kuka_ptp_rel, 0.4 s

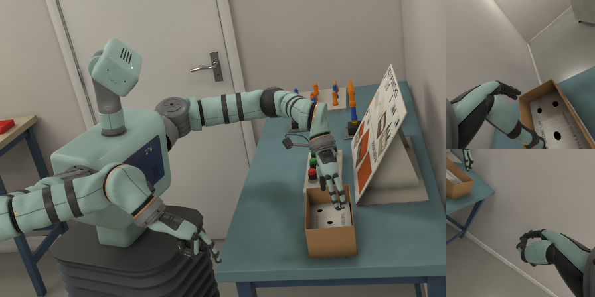R joints 110 108 -88 127 108 -72 62, 441 -331 219, 0 0 -100, 100 9 0, 0, tips 27 65 80, 24 92 102, 5 33 53. L joints 83 50 -58 87 106 -72 21, 586 86 131, -1 -1 -100, -62 78 0, 81, tips 13 10 103, 18 -89 104, 3 -89 106. Torso joints 233. Base. Camera 1001 -1043 823, -48 78 -39, 88 44 -19

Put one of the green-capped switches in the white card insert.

R: GRIP(45.4)
R: SET_thumb({thumb_x -9.0, thumb_y -59.3, thumb_z 27.1})
R: SET_index({index_x -6.4, index_y -2.7, index_z 2.2})
R: SET_middle({middle_x -1.0, middle_y 30.3, middle_z 49.1})
